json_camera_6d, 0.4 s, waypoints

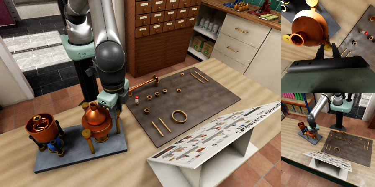R -85 67 556, -3 72 69, 43 -62 66, 26. Base. Camera 588, 4 -72 -69
{"arm": {"position": [-0.085, 0.067, 0.556], "rotation": [-0.902, -0.318, 0.291, 0.430, -0.616, 0.660], "gripper": 0.026}, "base": [0.000, 0.000, 0.000]}

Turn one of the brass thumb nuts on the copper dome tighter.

{"arm": {"position": [-0.085, 0.067, 0.556], "rotation": [-0.869, -0.363, 0.336, 0.493, -0.589, 0.641], "gripper": 0.000}, "base": [0.000, 0.000, 0.000]}
